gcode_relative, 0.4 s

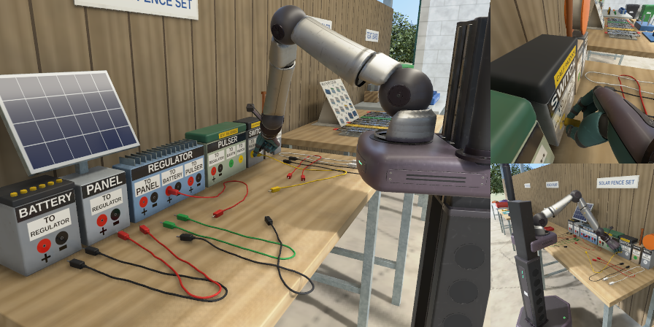R 486 -484 59, 53 -21 -82, -36 -93 0, 0, tips 11 38 123, 17 60 125, 6 45 63, -10 43 56, -22 42 51. Base. Camera 253 940 425, 18 -94 -27, -98 -19 0

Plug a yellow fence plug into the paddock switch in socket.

G91 G1 X-1.5 Y0.3 Z0.1
M100 (thumb) 1.6 -2.7 1.9
M100 (index) -0.3 4.0 2.0
